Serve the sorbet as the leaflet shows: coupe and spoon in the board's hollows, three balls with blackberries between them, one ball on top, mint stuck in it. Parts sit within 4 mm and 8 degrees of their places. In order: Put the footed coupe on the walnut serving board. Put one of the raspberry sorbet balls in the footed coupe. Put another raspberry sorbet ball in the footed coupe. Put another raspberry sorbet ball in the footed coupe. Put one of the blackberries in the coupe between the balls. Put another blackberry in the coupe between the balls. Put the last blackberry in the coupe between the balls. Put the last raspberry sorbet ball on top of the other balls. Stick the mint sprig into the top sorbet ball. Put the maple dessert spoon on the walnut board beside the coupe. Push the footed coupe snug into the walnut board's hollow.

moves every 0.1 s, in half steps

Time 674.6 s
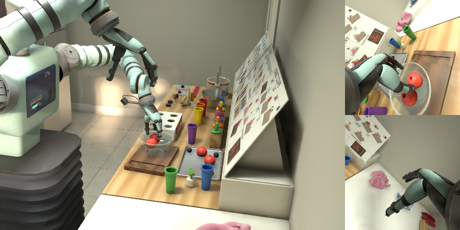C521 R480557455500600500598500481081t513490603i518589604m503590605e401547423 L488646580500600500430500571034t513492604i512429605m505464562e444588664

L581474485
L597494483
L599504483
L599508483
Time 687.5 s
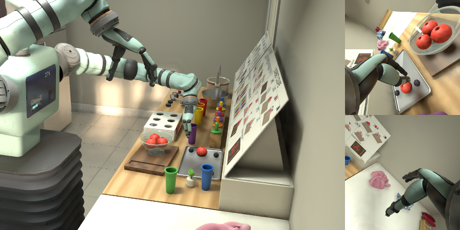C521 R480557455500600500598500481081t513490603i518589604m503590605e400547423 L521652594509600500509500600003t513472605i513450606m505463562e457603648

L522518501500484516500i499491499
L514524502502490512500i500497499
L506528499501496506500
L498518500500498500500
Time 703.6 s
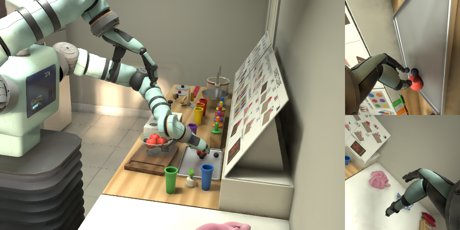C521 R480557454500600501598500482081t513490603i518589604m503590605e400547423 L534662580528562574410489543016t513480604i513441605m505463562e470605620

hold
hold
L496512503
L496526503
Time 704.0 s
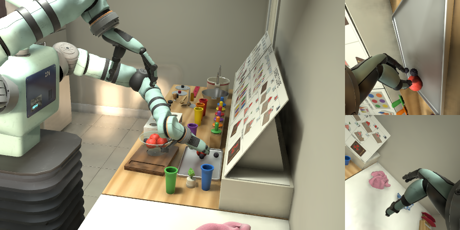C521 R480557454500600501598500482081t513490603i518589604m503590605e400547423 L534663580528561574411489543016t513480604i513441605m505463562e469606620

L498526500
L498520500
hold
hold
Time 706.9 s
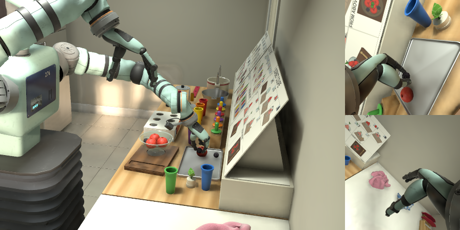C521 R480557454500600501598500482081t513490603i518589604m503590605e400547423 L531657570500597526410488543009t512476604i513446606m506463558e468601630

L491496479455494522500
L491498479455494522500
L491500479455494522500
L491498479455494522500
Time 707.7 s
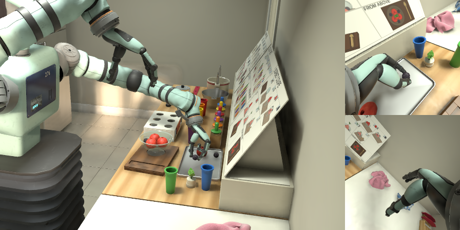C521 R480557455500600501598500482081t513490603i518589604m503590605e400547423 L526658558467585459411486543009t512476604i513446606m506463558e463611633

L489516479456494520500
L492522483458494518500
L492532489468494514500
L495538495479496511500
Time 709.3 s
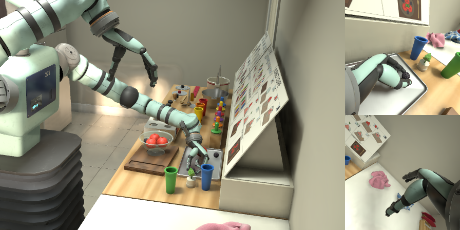C521 R480557455500600501598500482081t513490603i518589604m503590605e400547423 L525669553458559431411486543012t513478605i513444606m506463558e458626625

Lt500502500m500500502
Li500498500m500501503
Lm500500503
hold
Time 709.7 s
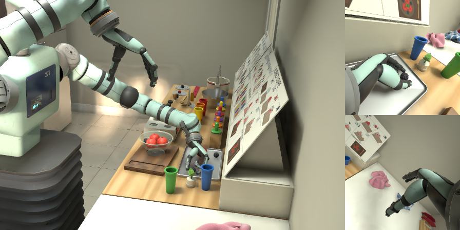C521 R480557454500600501598500482081t513490603i518589604m503590605e400547423 L525669553458559431411486543016t512480605i513441606m506464560e458626625

Lm500500502
hold
hold
L496490501509502493500
L496484501520502485500
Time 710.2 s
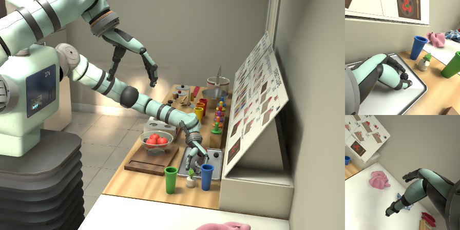C521 R480557454500600501598500482081t513490603i518589604m503590605e400547423 L525668553459561433411487543016t512480605i513441606m506464562e458625626

L496480499528502482500
L496478499530502480500e517458524
L496480499532502480500e519458518
L496482499532502480500e515464510
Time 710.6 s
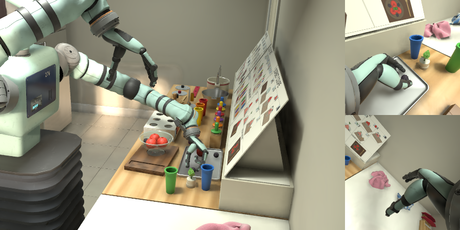C521 R480557455500600500598500482081t513490603i518589604m503590605e400547423 L525665553469580449409491541016t512480605i513441606m506464562e461617631

L496486499532502480500e514468502
L496492499532502480500e514474496
L496498499532500480500
L496502499532500480500
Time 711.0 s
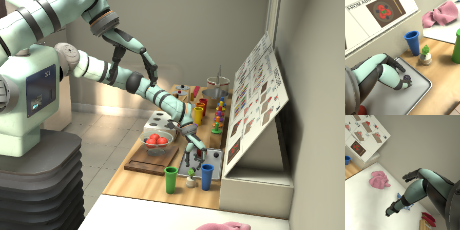C521 R480557455500600500598500482081t513490603i518589604m503590605e400547423 L525665553482594470408495540016t512480605i513441606m506464562e463612632

L495506497532500482500
L495510497532500482500
L495510497530500482500
L496508499526498484500
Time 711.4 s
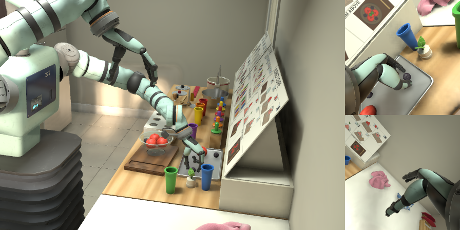C521 R480557454500600500598500482081t513490603i518589604m503590605e400547423 L525667553496600493408499539016t512480605i513441606m506464562e465611628

L496504499515498490500
hold
hold
hold
L499496504t500495500i500506500
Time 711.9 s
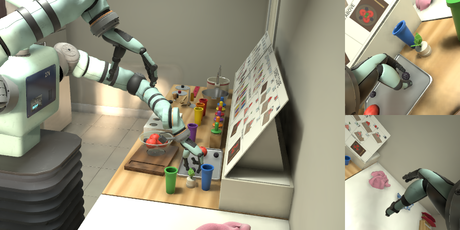C521 R480557454500600501598500482081t513490603i518589604m503590605e400547423 L525668553501600500408500538016t512480605i513441606m506464562e466612626

hold
Lt500495500i500507500
Lt500495500i500507500
Lt500499500i500503499
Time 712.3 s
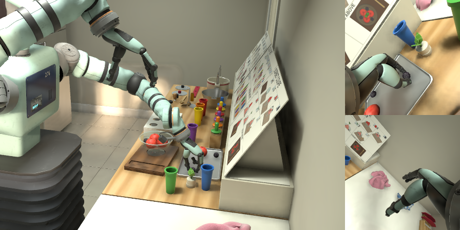C521 R480557454500600501598500482081t513490603i518589604m503590605e400547423 L525668553500600500408500538009t513476605i513447606m506464562e465611626

Lt501496499i501505498m500499499
L500496502m500500498
L500494502t501492498i501507498m500500497
L498488500t500493499
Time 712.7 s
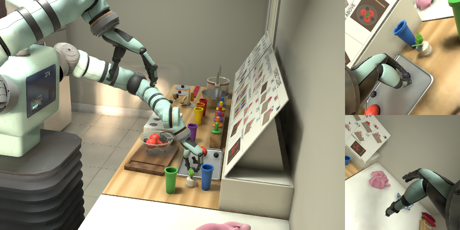C521 R480557454500600501598500482081t513490603i518589604m503590605e400547423 L525668554500600500408500538008t513476605i513448605m506464561e466611626

L496486501
Li501506499m500500498
hold
hold
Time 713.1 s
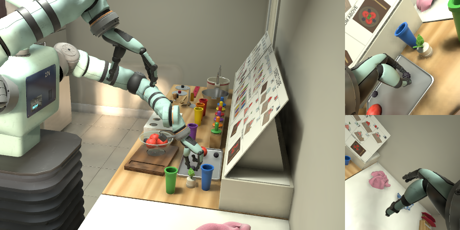C521 R480557454500600501598500482081t513490603i518589604m503590605e400547423 L525666554500600500408500538008t512476605i513448606m506464558e466611627

hold
L498472500
L496448503
L482436515500492502500
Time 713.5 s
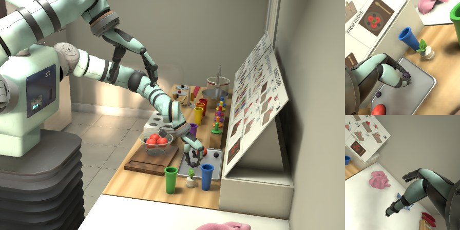C521 R480557454500600501598500482081t513490603i518589604m503590605e400547423 L525661554501600500408501538008t512476605i513448606m506464558e466608628

L463434527500480502500
L443442540500466500500
L424454553500454500500e490472542
L415464560500450502500
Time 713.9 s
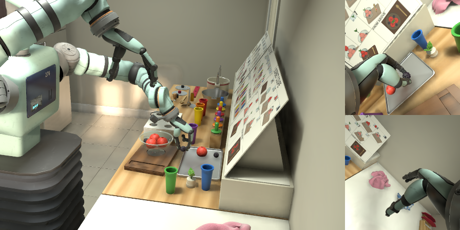C521 R480557454500600501598500482081t513490603i518589604m503590605e400547423 L513649562501600499401501515008t512476605i513447606m506464558e464602637

L414470562502448502500
L417476560502450502500
L428486550502458502500
L450504535503470504500
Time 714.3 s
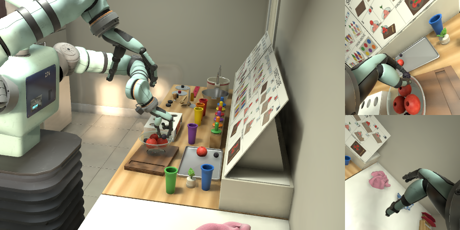C521 R480557455500600501598500482081t513490603i518589604m503590605e401547423 L496644574501600499402501480008t512476605i513447606m506464558e462597644

L472518520503482504500
L487514510
L494504503
hold
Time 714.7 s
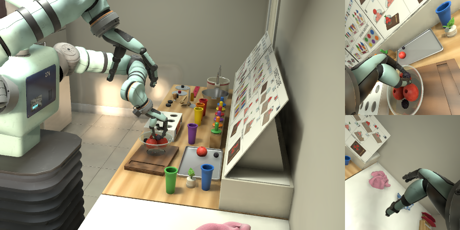C521 R480557454500600501598500482081t513490603i518589604m503590605e401547423 L492647577500600500404500472008t512476605i513447606m506464558e461597644

hold
L498512500
L500528498
L500532498
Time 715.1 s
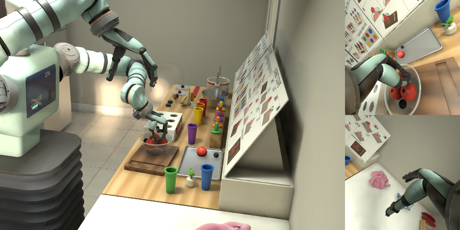C521 R480557455500600500598500482081t513490603i518589604m503590605e401547423 L492650576499600500404499472008t512476605i513447606m506464558e461600644

L498530500
L498522502
L496516503
L496508501
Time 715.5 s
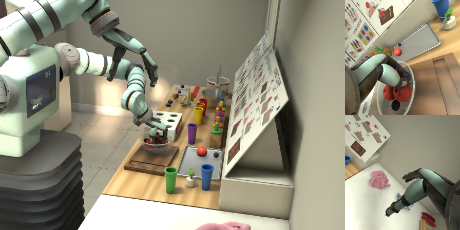C521 R480557455500600501598500482081t513490603i518589604m503590605e401547423 L492656576499600500404500472008t512476605i513447606m506464558e460603644

L498500500t502494498
hold
hold
Lt500495499i500505499
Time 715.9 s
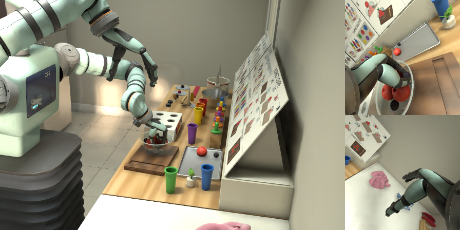C521 R480557454500600501598500482081t513490603i518589604m503590605e401547423 L492657576500600500404500472008t513476605i513447606m506464558e460604644

Lt500498500i500502500
Lt499501500i500499500
Li500499500
Lt500502500i500498500
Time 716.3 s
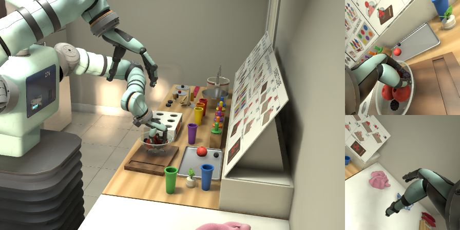C521 R480557455500600501598500482081t513490603i518589604m503590605e401547423 L492657576500600500404500472010t513477605i513446606m506464558e460604644

Lt500503500i500498500
Lt500505500i500495499m500500501
Lt500502500i500496499m500500502
hold
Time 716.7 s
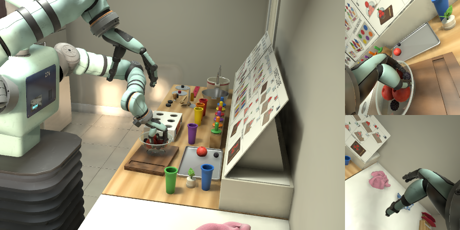C521 R480557454500600501598500482081t513490603i518589604m503590605e401547423 L492657576500600500404500472015t513481605i513442606m506464559e460604644

Li500499500m500500503
hold
L498496500t500499500i500501500
L498490500m499500501
L498476500
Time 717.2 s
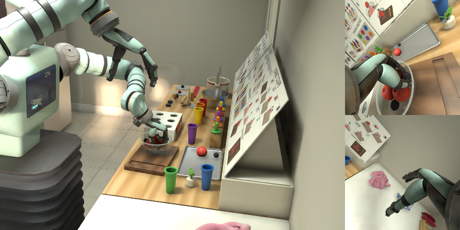C521 R480557455500600500598500482081t513490603i518589604m503590605e401547423 L492656576500600500404500472014t513480605i513442606m506464562e460603644

L500460502
L515446504500498498500
L535444507497494496500
L562466512497492494500
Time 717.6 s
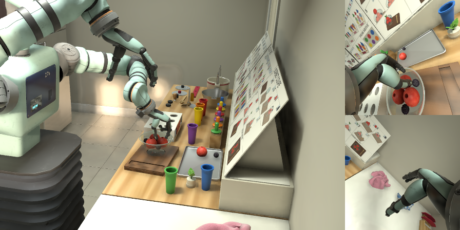C521 R480557454500600501598500482081t513490603i518589604m503590605e401547423 L496646577501600499405501470014t513479605i513442605m505464562e461597644

L585490515497490490500
L593508516495488491500
L595516515495490491500
L593518518496490488500
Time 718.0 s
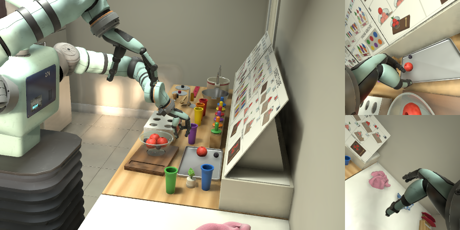C521 R480557455500600500598500482081t513490603i518589604m503590605e401547423 L517647580506600497407505463014t513479605i513442605m505464562e462599642

L593520516496488488500
L593520516496490488500e514514466
L591520516496490488500e515510462
L583522515498490488500e515512460
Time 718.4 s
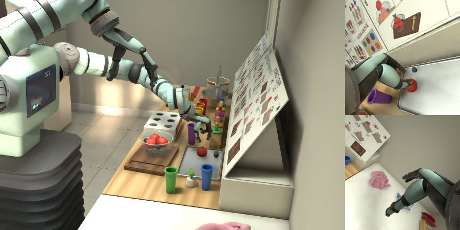C521 R480557455500600500598500482081t513490603i518589604m503590605e400547423 L538652583513599495411510455014t513479605i513442605m505464562e465602635

L568524513498492488500
L546528510
L523530505499498494500
L506520503
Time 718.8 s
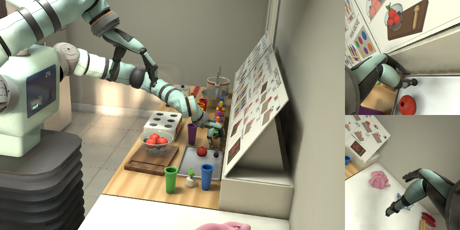C521 R480557454500600500598500482081t513490603i518589604m503590605e400547423 L549658585518598495414513451014t513479605i513442605m505464562e467605628

hold
hold
L498498500500500500500
hold
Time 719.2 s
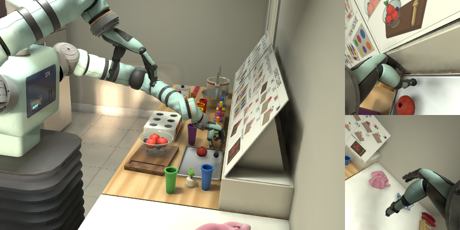C521 R480557455500600500598500482081t513490603i518589604m503590605e400547423 L549659585519598495414514451014t513479605i513442605m505464562e467606628

L498500500
L496510499
L494524499
L494528501
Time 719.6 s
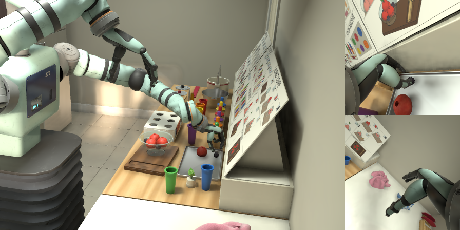C521 R480557454500600501598500482081t513490603i518589604m503590605e400547423 L549662585519598495414514451014t513479605i513442605m505464562e467607627

L496526501
L498520500
L496514501
L496506501
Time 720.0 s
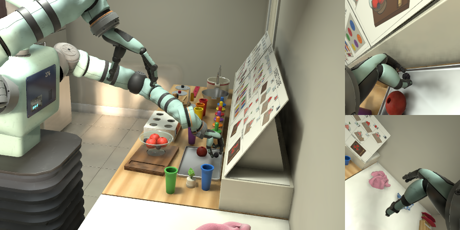C521 R480557454500600501598500482081t513490603i518589604m503590605e400547423 L549668585519598495414514451014t513479605i513442605m505464562e466610626

hold
hold
L499498504
L499498506
hold
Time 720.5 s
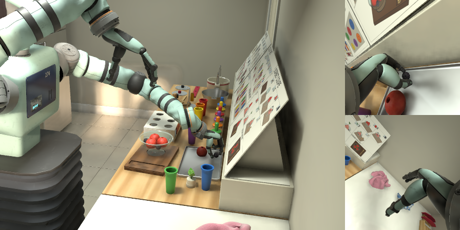C521 R480557454500600501598500482081t513490603i518589604m503590605e400547423 L549668585519598495414514451014t513479605i513442605m505464562e466610626

hold
hold
Lt500494500i500505500
hold
Li500505500
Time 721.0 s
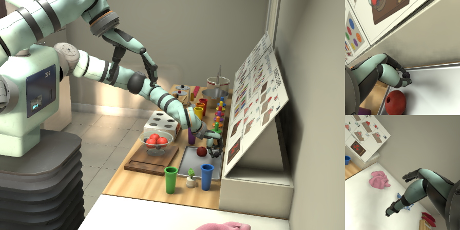C521 R480557454500600501598500482081t513490603i518589604m503590605e400547423 L549668585519598495414514451009t513475605i513445606m505464562e466610626

Lt500498500i500502500
Lt500495498i500505498m500500499
Lm500500498
L498496500t500494498i500506498
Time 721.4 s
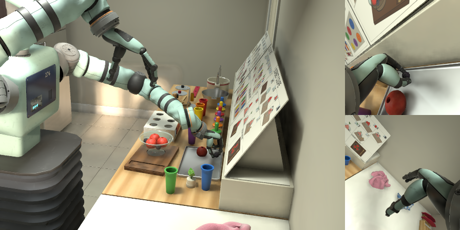C521 R480557454500600501598500482081t513490603i518589604m503590605e400547423 L549668585519598495414514451008t513475604i513446605m505464561e466610626

L498492500m500500498
L498490502i501505499m500500498
L498488502
L498488500
